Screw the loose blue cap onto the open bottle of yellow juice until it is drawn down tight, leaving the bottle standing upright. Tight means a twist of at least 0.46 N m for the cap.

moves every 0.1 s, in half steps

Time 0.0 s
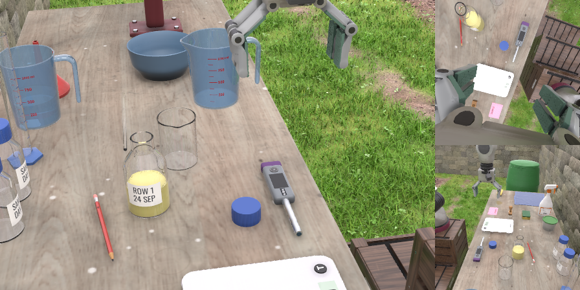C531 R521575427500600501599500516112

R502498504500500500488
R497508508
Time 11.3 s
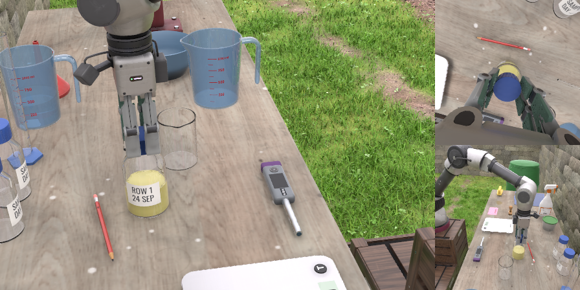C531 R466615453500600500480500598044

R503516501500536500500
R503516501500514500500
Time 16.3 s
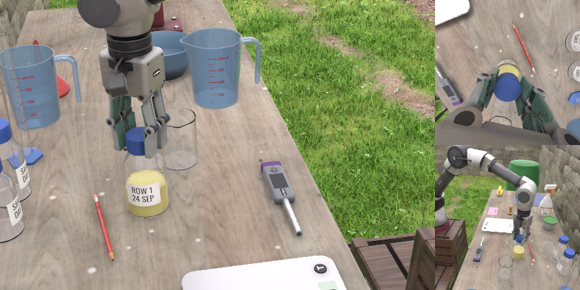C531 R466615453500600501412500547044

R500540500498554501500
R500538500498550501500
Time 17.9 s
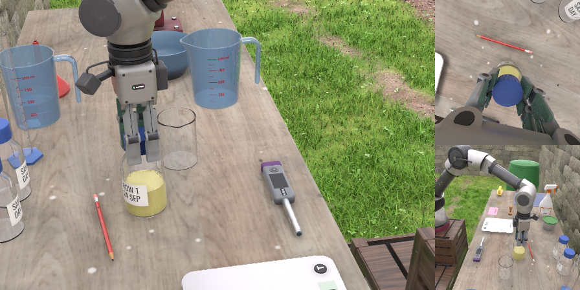C531 R466618453499600500469500595043

R504540500499536498500
R504540500499542498500
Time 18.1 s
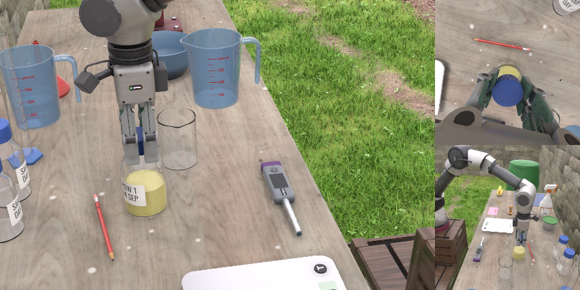C531 R466618453499600500482500598044

R504540500499530498500
hold
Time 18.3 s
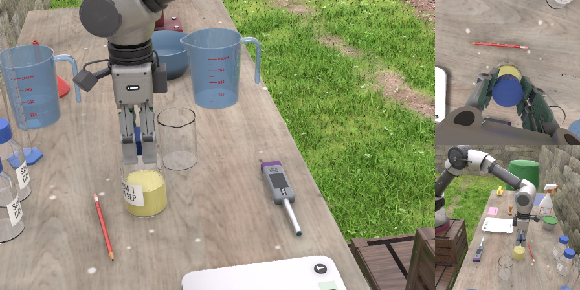C531 R466618453499600500489500599044

hold
R501498502500500500500
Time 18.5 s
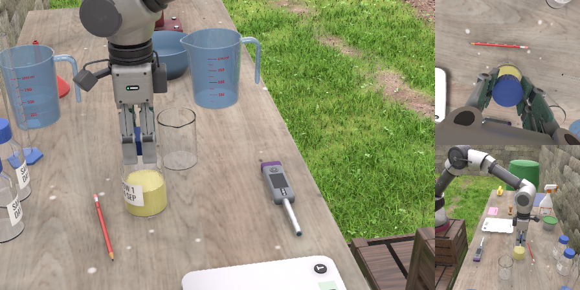C531 R466618453499600500489500599044

hold
hold
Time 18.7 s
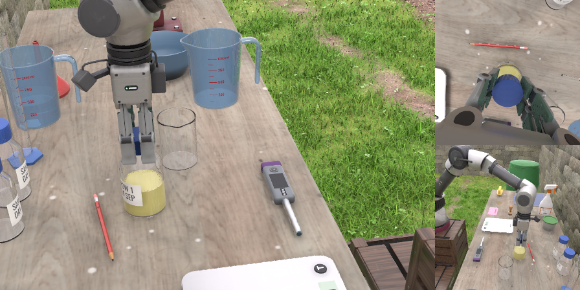C531 R465618453499600500489500599044

hold
hold
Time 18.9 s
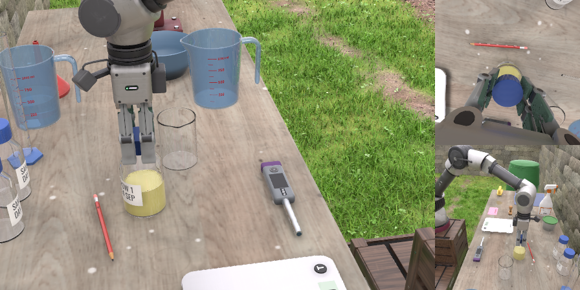C531 R465618453499600500489499599044

R503500501500500500520
R503502501500500500524
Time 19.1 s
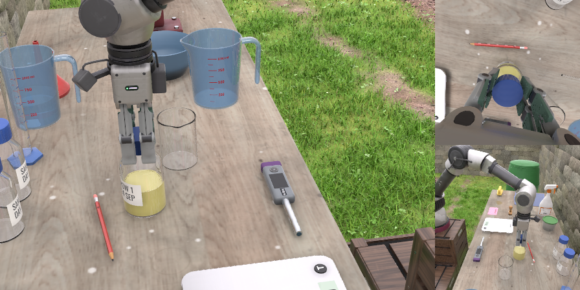C531 R465618453499600501489499599044

hold
hold
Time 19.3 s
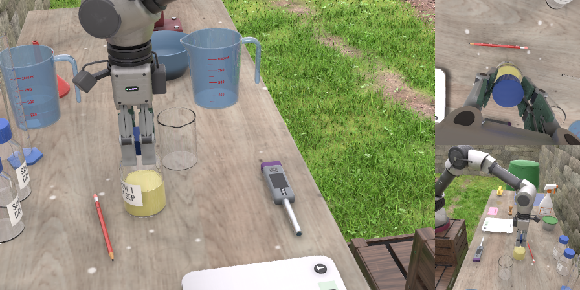C531 R466619453499600500489499599058

hold
hold
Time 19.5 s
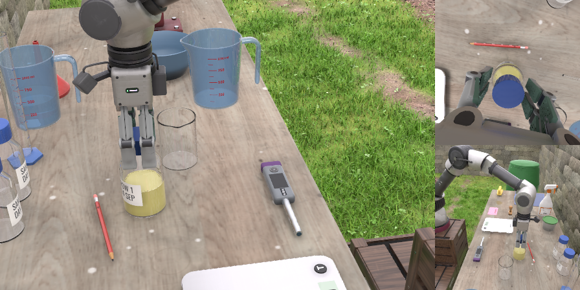C531 R466619453499600500489499599068

hold
hold
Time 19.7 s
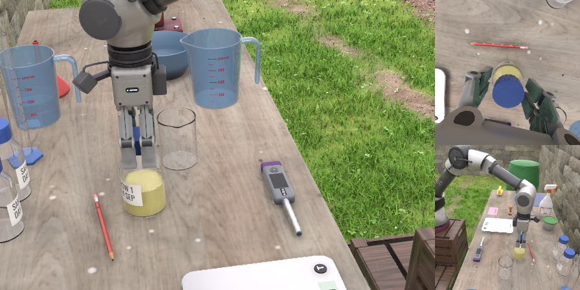C531 R466619453499600500489499599068

hold
R501476502500500500518
R501452502500500500540
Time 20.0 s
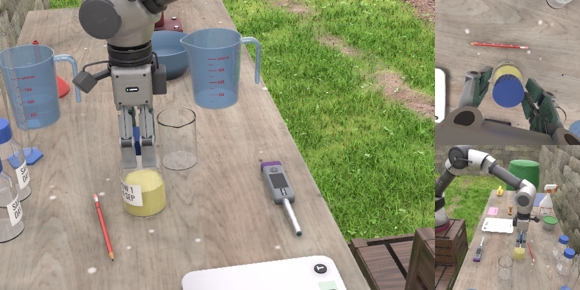C531 R466618453499600501489499599068

R501426502500500500540
R504412503500500500540
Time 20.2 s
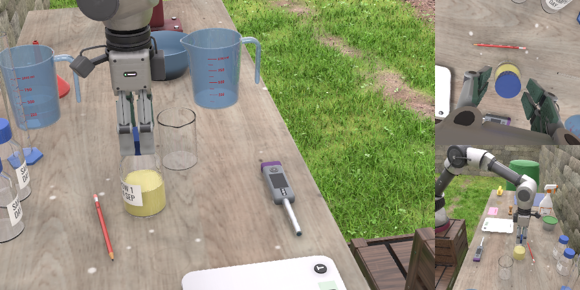C531 R466611453499600501489499599079

R502412504500500500533
R501422502
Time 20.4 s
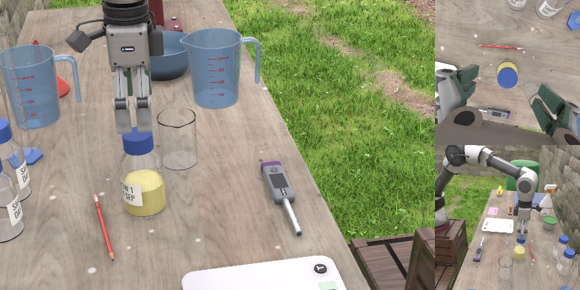C531 R466601453498600501489499599110

R501448502
R501470502
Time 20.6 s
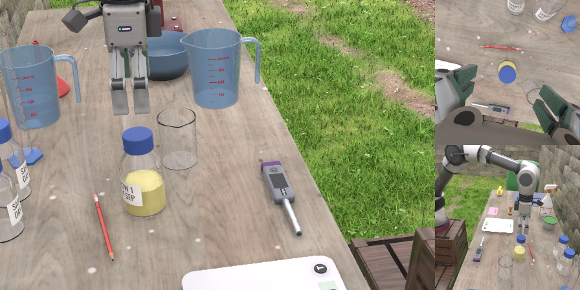C531 R466596453498600501489499599112

R501486502
hold
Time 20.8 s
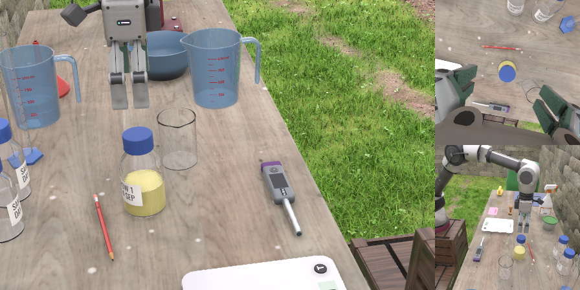C531 R465594453499600501489499599112

hold
hold
R504506503499484498460
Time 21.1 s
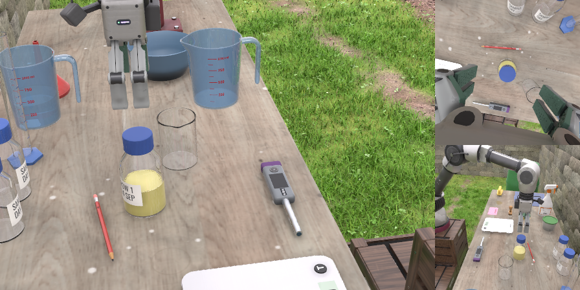C531 R466594453499600501489499599112

R502514504498468496460
R502522504499460498460
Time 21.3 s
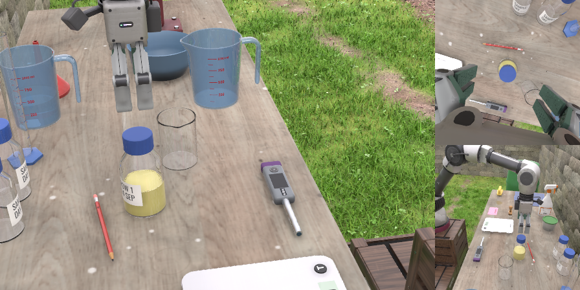C531 R466596453500600500478500598112

R501526502500460500500
R503528501500460500460
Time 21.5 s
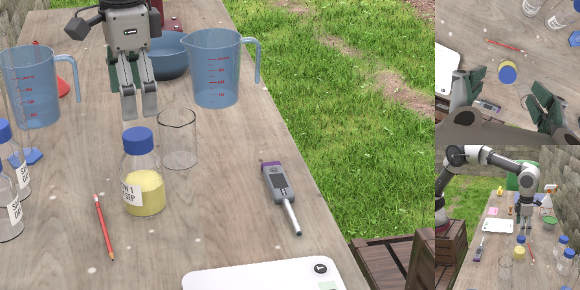C531 R466599453500600500464500593075

R501530502500460500460
R504528503498460501460
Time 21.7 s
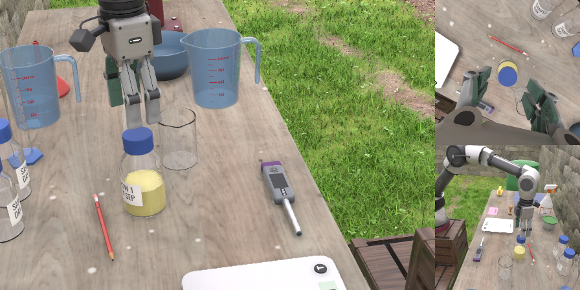C531 R465602453501600500451500587072

R504524503498460501460
R502518504501460502460
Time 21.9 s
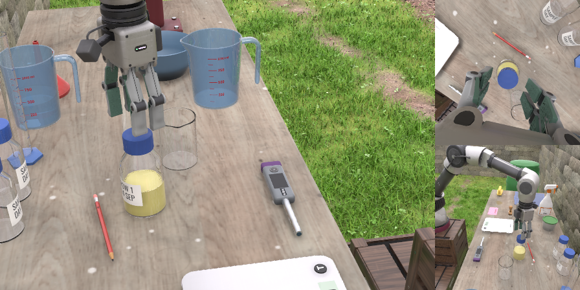C531 R466605453500600499439501579058

R501516502501462502465
R501510502500462500500
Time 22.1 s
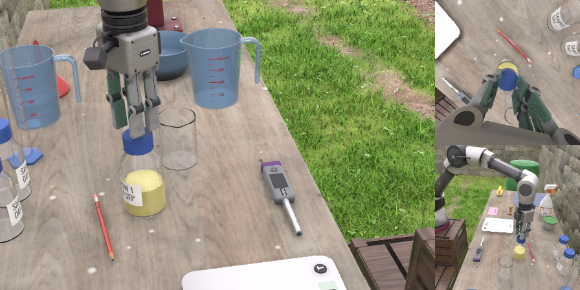C531 R465607453500600500428500569032

R503506501500462500500
R503506501500476500500
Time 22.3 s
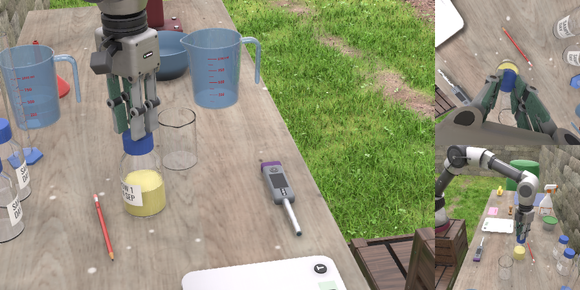C531 R465608453500600500419500559023

R503506501
R502510504
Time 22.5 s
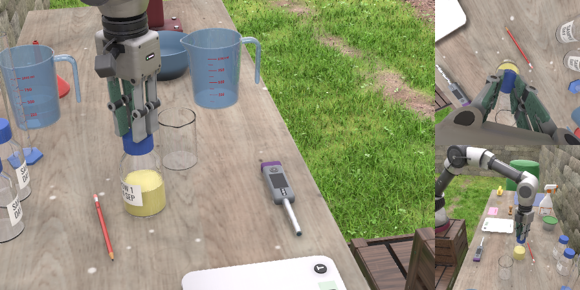C531 R466609453500600500417500556023

R502512504500500500500
hold
